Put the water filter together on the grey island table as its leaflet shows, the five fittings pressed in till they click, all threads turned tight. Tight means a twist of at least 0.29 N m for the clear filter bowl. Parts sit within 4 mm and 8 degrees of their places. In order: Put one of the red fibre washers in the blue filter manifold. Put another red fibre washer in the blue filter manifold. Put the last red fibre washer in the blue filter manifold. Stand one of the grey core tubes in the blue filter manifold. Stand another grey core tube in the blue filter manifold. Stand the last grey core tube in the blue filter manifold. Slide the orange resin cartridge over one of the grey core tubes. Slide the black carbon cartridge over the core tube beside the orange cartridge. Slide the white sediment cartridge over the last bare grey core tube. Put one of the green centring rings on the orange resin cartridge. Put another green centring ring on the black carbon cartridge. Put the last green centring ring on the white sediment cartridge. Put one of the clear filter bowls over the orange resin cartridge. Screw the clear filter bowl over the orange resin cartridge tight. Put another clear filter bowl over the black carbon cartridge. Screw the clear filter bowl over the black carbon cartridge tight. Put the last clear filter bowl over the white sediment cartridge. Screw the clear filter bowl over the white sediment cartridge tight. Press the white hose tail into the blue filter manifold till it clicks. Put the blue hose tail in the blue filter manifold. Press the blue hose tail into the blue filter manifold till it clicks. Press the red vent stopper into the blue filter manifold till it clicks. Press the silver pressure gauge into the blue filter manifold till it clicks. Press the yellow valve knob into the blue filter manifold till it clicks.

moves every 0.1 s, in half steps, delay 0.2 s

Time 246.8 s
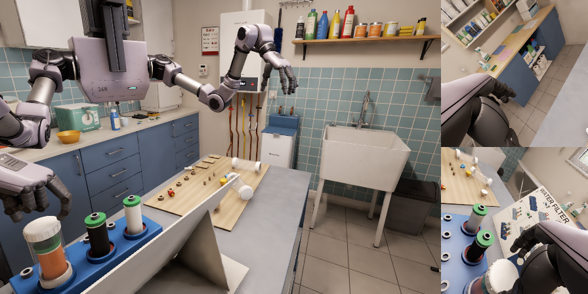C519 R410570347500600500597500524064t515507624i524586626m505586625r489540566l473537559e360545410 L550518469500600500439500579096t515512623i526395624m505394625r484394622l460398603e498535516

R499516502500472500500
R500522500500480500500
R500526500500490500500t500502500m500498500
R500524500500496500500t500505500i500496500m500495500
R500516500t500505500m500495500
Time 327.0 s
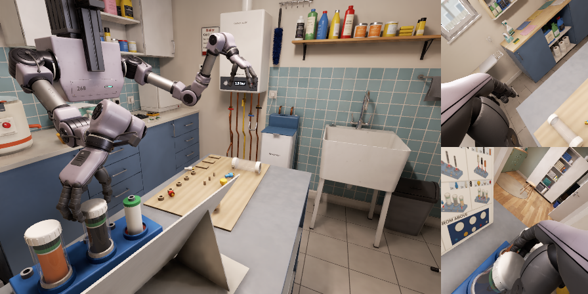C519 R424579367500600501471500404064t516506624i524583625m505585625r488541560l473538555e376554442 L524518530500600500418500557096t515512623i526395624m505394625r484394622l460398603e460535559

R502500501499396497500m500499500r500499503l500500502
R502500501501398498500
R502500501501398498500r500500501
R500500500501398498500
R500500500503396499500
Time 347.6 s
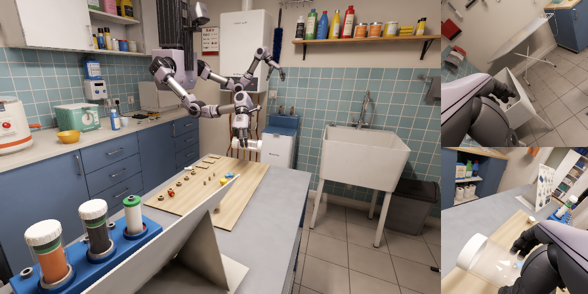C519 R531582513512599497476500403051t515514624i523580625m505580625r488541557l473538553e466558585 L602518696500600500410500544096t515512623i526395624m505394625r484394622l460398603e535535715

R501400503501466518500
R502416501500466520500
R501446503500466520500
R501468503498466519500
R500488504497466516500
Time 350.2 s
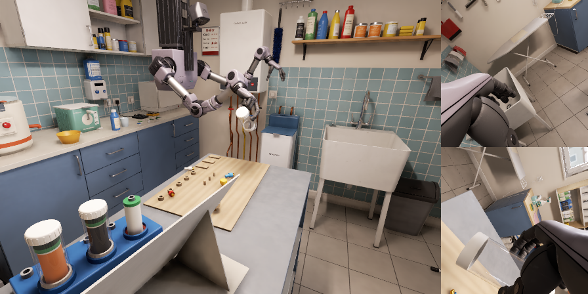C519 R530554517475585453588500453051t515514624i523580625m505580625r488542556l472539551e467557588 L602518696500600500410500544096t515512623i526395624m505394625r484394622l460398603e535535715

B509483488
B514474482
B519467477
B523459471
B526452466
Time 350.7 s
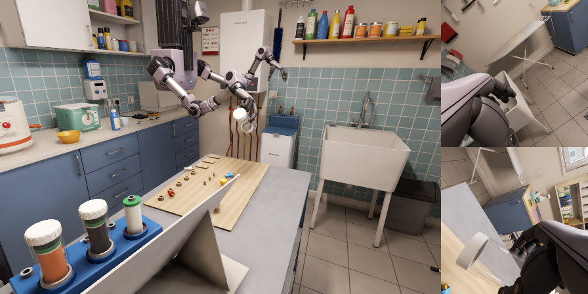C519 R526555507474585454587500450051t515514624i523580625m505580625r488542556l472539551e465557580 L603518683500600500411500547096t515512623i526395624m505394625r484394622l460398603e537535704

B528446462
B530443460
R499500502 B532439457
B532439457
B533437456
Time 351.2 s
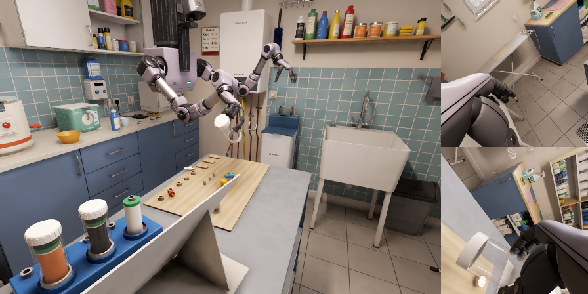C519 R505555466468585458580500440051t515514624i523580625m505580625r488542556l472539551e454557546 L604518631500600500418500557096t515512623i526395624m505394625r484394622l460398603e541535660

B533438456
B531441458
Rt502532492r500501500l500501500 B529445461
B526450465
B523456469
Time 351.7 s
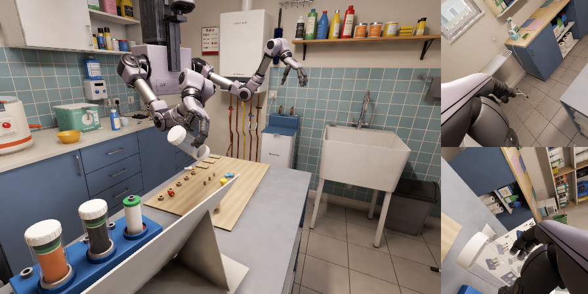C519 R472554418462585463569500428051t515514624i523580625m505580625r488542556l472539551e435557505 L596518565500600500428500570096t515512623i526395624m505394625r484394622l460398603e538535605

B520463474
B517470479
B513478484
B507488491
hold
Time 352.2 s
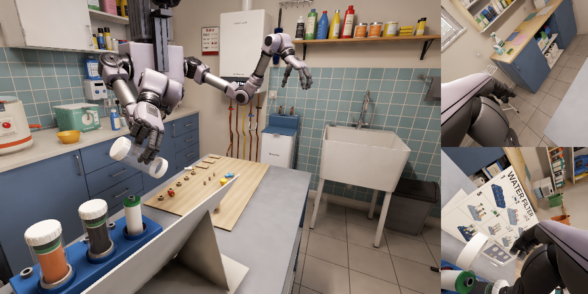C519 R445554389458585467561500421051t514514624i523579625m505580625r488543556l472540551e417557480 L585518522500600500436500577096t515512623i526395624m505394625r484394622l460398603e531535567

hold
R501500503499496502500 B500500500
R499500502497492503500
R497500501495484506500
R498500504491478509500
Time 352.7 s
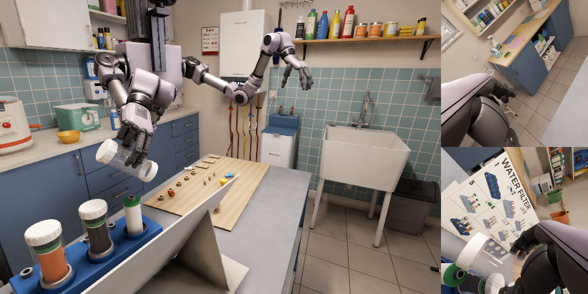C519 R441554386458585468561500420051t514514624i523579625m505580625r488543556l472540551e415557477 L583518516500600500437500578096t515512623i526395624m505394625r484394622l460398603e530535562

R497500505489472510500
R498500508489468510500
R497500507488468512500
R495500506486468511500
R495502506485466508500
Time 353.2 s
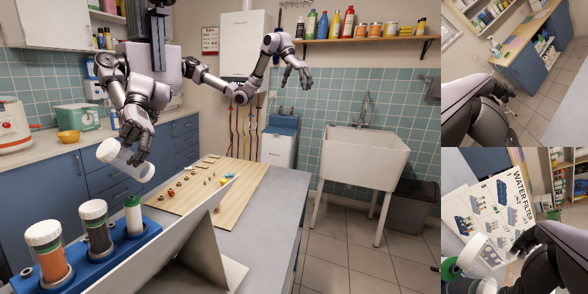C519 R441554386460578452576499435051t514514624i523579625m505580625r488543556l472540551e412562480 L583518516500600500438500578096t515512623i526395624m505394625r484394622l460398603e530535562

R495502506486468507500
R496502505486468507500t504533492
R496502505484468506500
R495502506484468506500
R493502506484468506500
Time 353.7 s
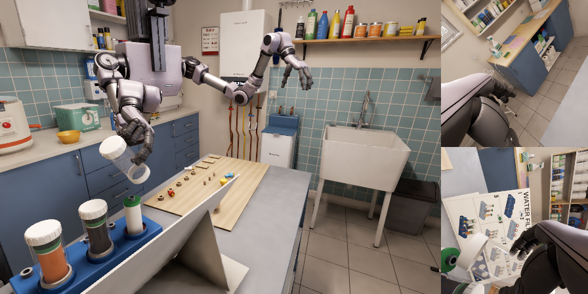C519 R440554387471568432592500461051t514514624i523579625m505580625r488543556l472540551e404569484 L583518516500600500438500578096t515512623i526395624m505394625r484394622l460398603e530535562

R494502504483468503500
R494502504484466501500
R494502504484466501500
R494502504482466501500
R494502504483468499500
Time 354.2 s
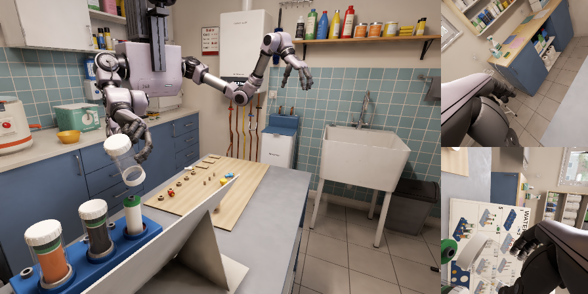C519 R439555388491555417599500489051t514514624i523580625m505580625r488543556l472540551e391574484 L583518516500600500438500578096t515512623i526395624m505394625r484394622l460398603e530535562

R492502503484468497500
R493502501484468497500
R492504503484466497500
R492504503485466495500
R493506501485466493500
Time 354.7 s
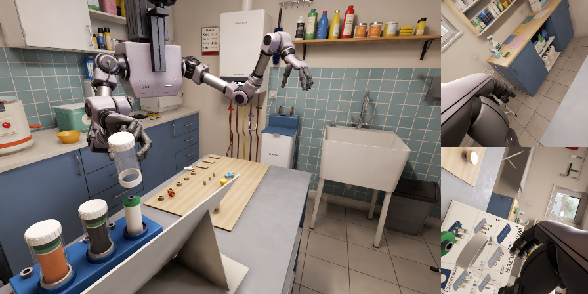C519 R439554389517541411598500519051t515514624i523580625m505580625r488543556l472540551e371576482 L583518516500600500438500578096t515512623i526395624m505394625r484394622l460398603e530535562

R494516499485466493500
R493526501485468493500
R493534501488474492500
R494540499492480494500
R496532498495488496500
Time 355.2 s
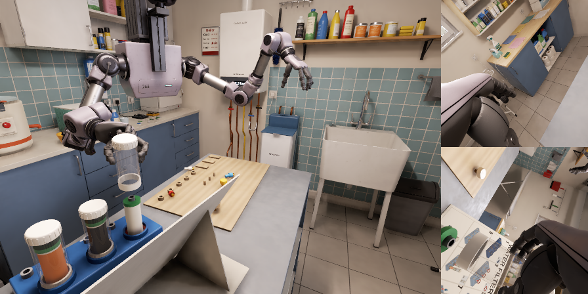C519 R438557390545527415588500547051t515514624i523580625m505580625r488543556l472540551e349570477 L583518516500600500438500578096t515512623i526395624m505394625r484394622l460398603e530535562

R499520497
hold
R500502500
hold
hold
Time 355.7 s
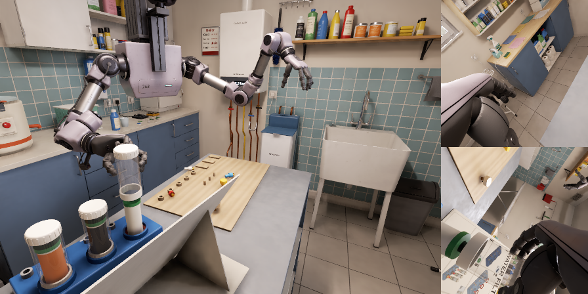C519 R438564390554522419583500555051t515514624i523580625m505580625r488543556l472540551e343568477 L583518516500600500437500578096t515512623i526395624m505394625r484394622l460398603e530535562

R498504499496500498500
R498508499493500497500
R496512500492500494500
R497510501492500494500
R498506499
hold
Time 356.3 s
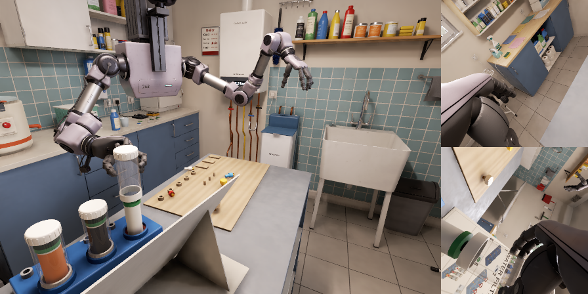C519 R438565390555518418583500556051t515514624i523580625m505580625r488543556l472540551e342568478 L583518516500600500437500578096t515512623i526395624m505394625r484394622l460398603e530535562

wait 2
R500500500
R500504500
R502508501
R502510501
R500510500
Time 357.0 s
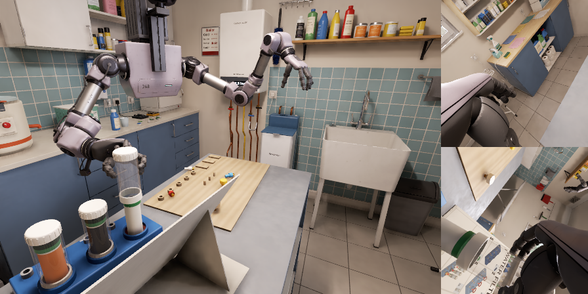C519 R437566389555515418583500555051t515514624i523580625m505580625r488543556l472540551e342568478 L583518516500600500437500578096t515512623i526395624m505394625r484394622l460398603e530535562

R498510499
R500510500
hold
R500504500
hold
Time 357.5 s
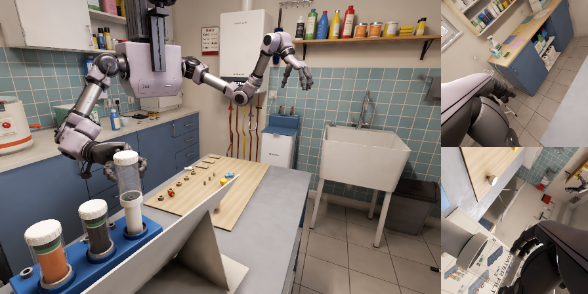C519 R438569389555515418583500555051t515514624i523580625m505580625r488543556l472540551e342569479 L583518516500600500438500578096t515512623i526395624m505394625r484394622l460398603e530535562

hold
hold
R501506498
R501514498
R500530500
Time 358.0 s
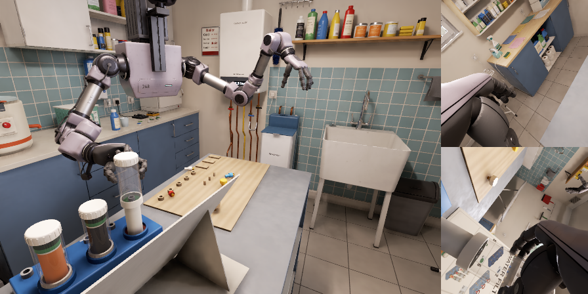C519 R438570389555515418583500555051t515514624i523580625m505580625r488543556l472540551e342569479 L583518516500600500438500578096t515512623i526395624m505394625r484394622l460398603e530535562

R500542500
R500552500
R499554497
R498552499
R498546499498500499500
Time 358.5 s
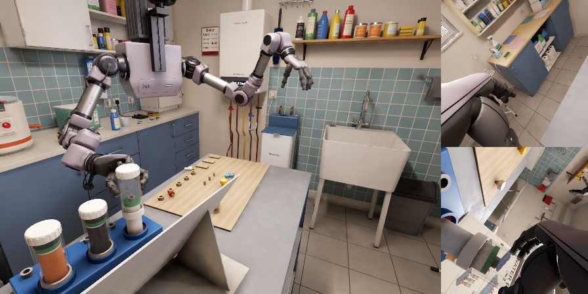C519 R438580389555515418583500555051t515514624i523580625m505580625r488543556l472540551e344571481 L583518516500600500437500578096t515512623i526395624m505394625r484394622l460398603e530535562

R500536500
R501522498
R501510498
hold
hold
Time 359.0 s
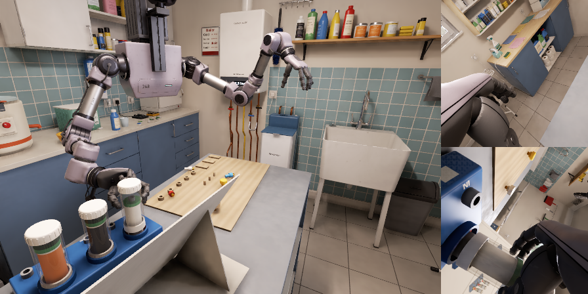C519 R438589389555514418583500555051t515514624i523580625m505580625r488543556l472540551e346572482 L583518516500600500437500578096t515512623i526395624m505394625r484394622l460398603e530535562

hold
R500500500
R499502502502500501500
R499506502
R499508502
R500510500
R500510500
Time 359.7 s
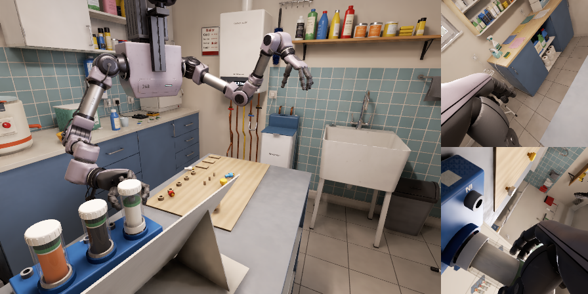C519 R437590389555515418583500555051t515514624i523580625m505580625r488543556l472540551e346572482 L583518516500600500438500578096t515512623i526395624m505394625r484394622l460398603e530535562

R500506500
R498506499502500501500
R500500500500500500500
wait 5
R498500499502500501500t502520497i500490499m500490498
Rt500503500i500498500m500498500
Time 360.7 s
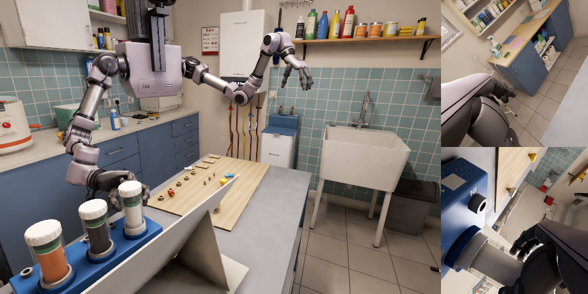C519 R437591389555515418583500555051t514514624i523580625m505580625r488543556l472540551e347573482 L583518516500600500437500578096t515512623i526395624m505394625r484394622l460398603e530535562

Rt500499500i500501500m500501500
hold
Rt500499500
Ri500501500m500501500
Rt500496500i500503500m500503500
Rt501493500i501507500m500507500r500498504l500499503
Rt501495500r500497506l501498505
Rt501498500i500503500m500502500r500497507l501498506
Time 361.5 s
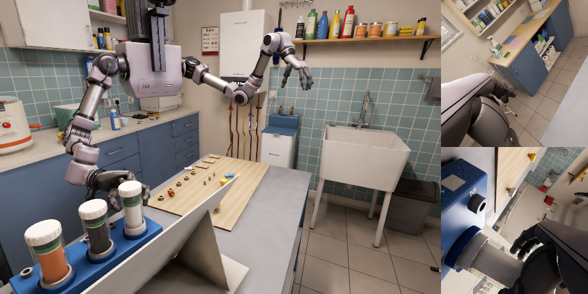C519 R437591389555516418583499555057t514511625i524583625m505583626r488543556l472540551e347572482 L583518516500600500438500578096t515512623i526395624m505394625r484394622l460398603e530535562

Rt500501500i500499500m500498500r500499506l500499505
Ri500498500
R502494501l500500502
R502484501i500499500
R500468500r500500501
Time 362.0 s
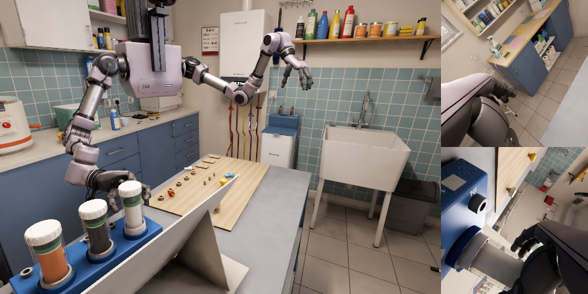C519 R437591389555516418583499555065t515507625i524587625m505587626r489540565l473538558e347572482 L583518516500600500438500578096t515512623i526395624m505394625r484394622l460398603e530535562

R499442497
R501420498
R501404498
R502406501504502502500
R503420499510504507500t500501500i500499500
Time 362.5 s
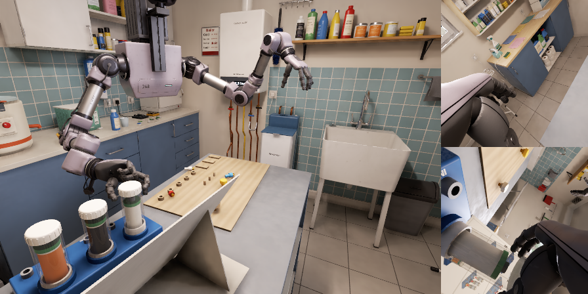C519 R437580389555516418583500555064t515507625i524587625m505586626r489540566l473538559e344571481 L583518516500600500438500578096t515512623i526395624m505394625r484394622l460398603e530535562

R504442500517506510500
R504466500522510515500
R504484500526512516500
R503492497528512515500
R504492495530514516500
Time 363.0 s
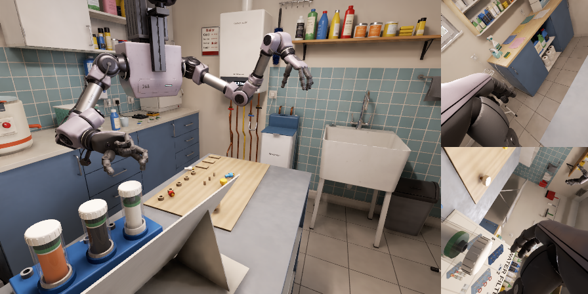C519 R438562389550529418586500552063t515508625i524586625m505586626r489540566l473538559e346568476 L583518516500600500437500578096t515512623i526395624m505394625r484394622l460398603e530535562

R503496497532514517500
R505496498533514515500
R503496497531512514500
R506496496531512514500
R504494495533514513500
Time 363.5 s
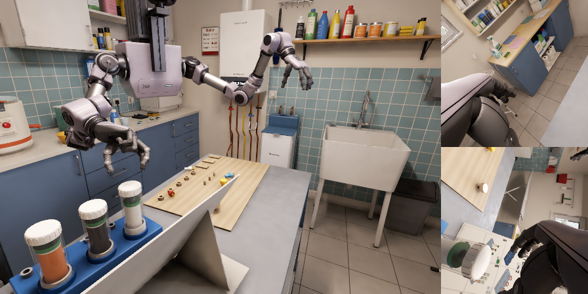C519 R438562389534557425591500541063t515508625i524586625m505586626r489540566l473538559e359568471 L583518516500600500437500578096t515512623i526395624m505394625r484394622l460398603e530535562

R504496495533514513500
R504496495534512512500
R504496495533512511500
R504496495533512511500
R504496495533512509500
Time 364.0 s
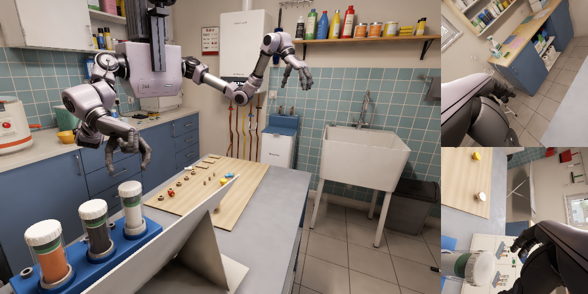C519 R439562388518580443595500530063t515508625i524586625m505586626r489540566l473538559e372563464 L583518516500600500437500578096t515512623i526395624m505394625r484394622l460398603e530535562

R503496495533514509500
R503498495533514509500
R504498495534512507500
R503502495534512507500
R503508495533512504500
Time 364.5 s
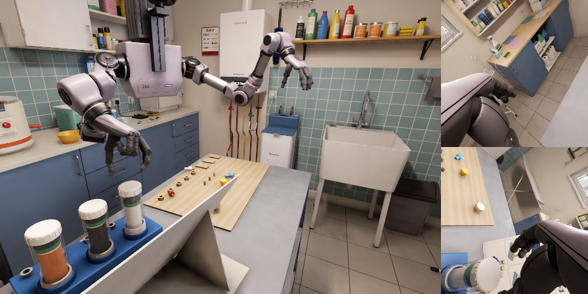C519 R439562388506595468598500519063t515508625i524586625m505586626r489540566l473538559e382555458 L583518516500600500437500578096t515512623i526395624m505394625r484394622l460398603e530535562

R503514495531512504500
R501518494525510503500
R502520496516506503500
R500516500508504502500
R500508500
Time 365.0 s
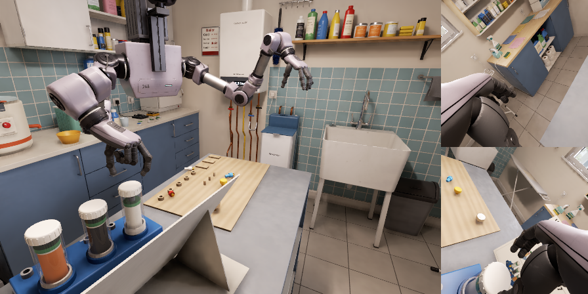C519 R439564388500600497600500509063t515508625i524586625m505586626r489540566l473538559e388547453 L583518516500600500437500578096t515512623i526395624m505394625r484394622l460398603e530535562

hold
R500502500500500500500
hold
R500500500
hold
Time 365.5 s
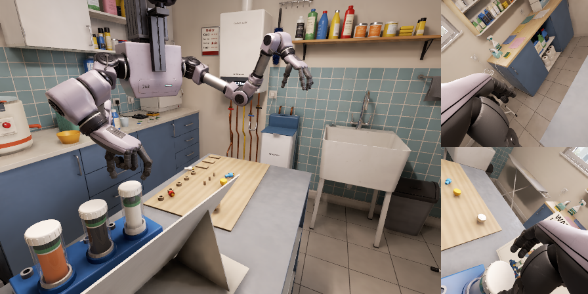C519 R439567388499600500600501507063t515508625i524586625m505586626r489540566l473538559e388547452 L583518516500600500438500578096t515512623i526395624m505394625r484394622l460398603e530535562

hold
R500502500500496500500
R500502500500490500500
R500504500500482500500
R499506502501476498500
R499508502501470498500
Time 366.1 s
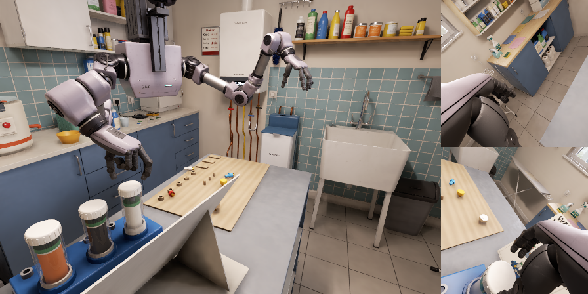C519 R439567388499600500599501512063t515508625i524586625m505586626r489540566l473538559e389546452 L583518516500600500437500578096t515512623i526395624m505394625r484394622l460398603e530535562

R499508502500468500500
R500508500500466500500
R499508502500466500500
R500508500498468499500
R499508502498468499500
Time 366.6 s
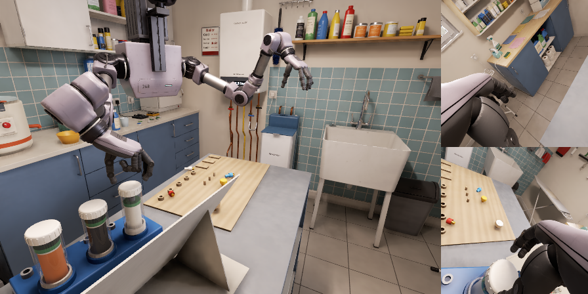C519 R439569388500600501592500539063t515508625i524586625m505586626r489540566l473538559e392539449 L583518516500600500437500578096t515512623i526395624m505394625r484394622l460398603e530535562

R499512502500472500500
R499516502500478500500
R500524500500486500500
R498526499t500501500i500498500m500498500
R500520500499498502500t500504500i499495500m500495500
